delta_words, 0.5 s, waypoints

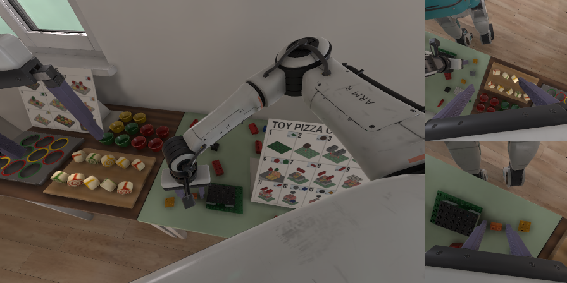R -72 513 179, 0 100 0, -99 0 -11, 56. L -307 215 182, 0 100 0, -94 0 -34, 128. Base. Head -20 50. Camera 533, 0 77 64, 100 0 0

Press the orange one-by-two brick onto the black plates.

R up 1 close 37 B500500500 E500500
